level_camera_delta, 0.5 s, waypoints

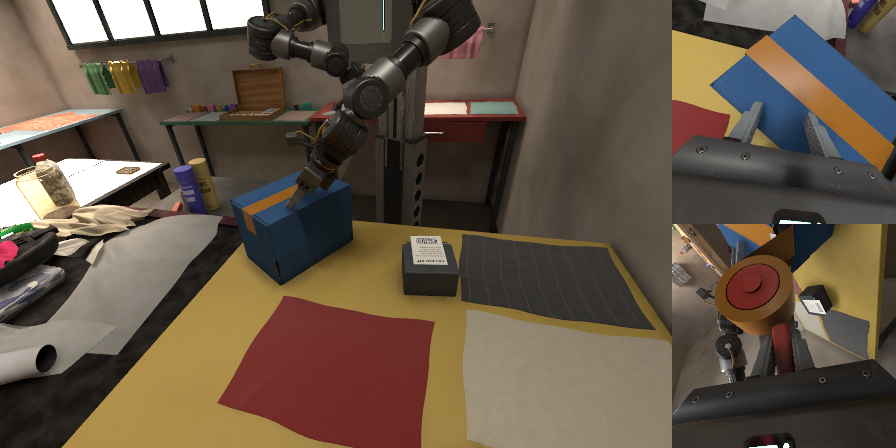R 51 252 929, 3 44 -90, 43 81 41, 22. L -126 357 681, -62 76 19, 29 0 96, 59. Base. Camera 1366, -4 54 84, 100 8 0

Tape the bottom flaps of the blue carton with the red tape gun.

R496513496498500503479 L501508500501500498501 B500500500
